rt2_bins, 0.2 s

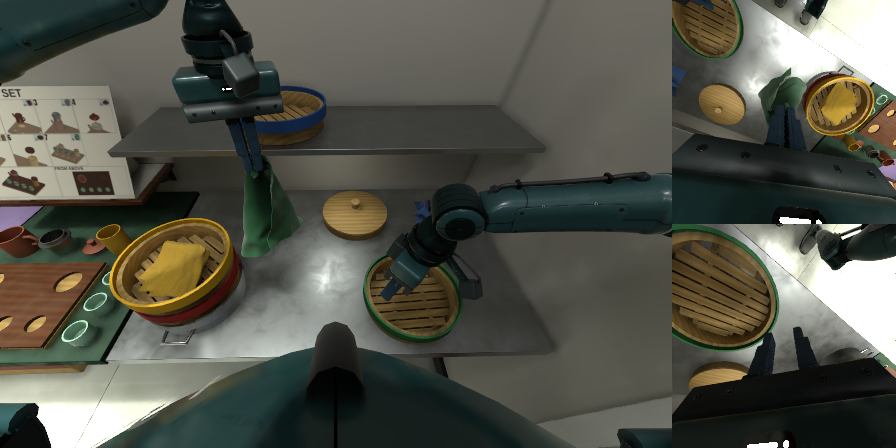R 355 -108 182, 1 26 -97, -77 62 16, 27. L 432 123 412, 0 -1 -100, -27 96 -1, 3. Base. Head 0 46. Camera 110 0 611, 70 0 -72, 0 -100 0

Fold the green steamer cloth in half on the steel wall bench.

0 128 128 128 128 128 128 193 128 128 128 128 128 128 245 128 128 128 128 128
